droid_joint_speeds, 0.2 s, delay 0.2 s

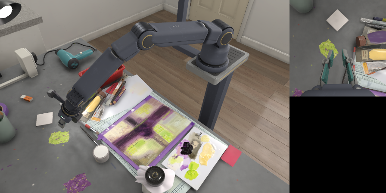R joints 17 73 -1 56 141 -39 83, 683 -280 833, 15 -48 -87, -95 -31 0, 25. Camera 853 375 1571, -49 -51 -71, -73 69 0

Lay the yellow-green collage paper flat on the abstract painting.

[0.00, 0.03, 0.01, -0.06, 0.01, -0.04, -0.01, 0.74]
